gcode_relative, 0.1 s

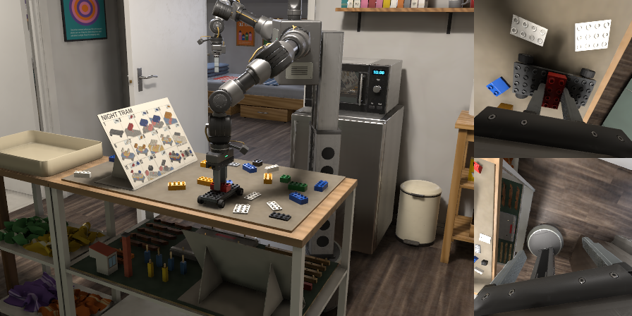R 402 -218 351, 0 0 -100, 0 -100 0, 110. L 380 697 62, 0 1 -100, 50 87 1, 31. Base. Camera 366 2262 637, -3 -96 -29, -100 3 0

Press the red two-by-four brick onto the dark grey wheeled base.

T2 G91 G1 X0.5 Y-0.5 Z4.4 A0.0 B0.0 C0.0 S20.4
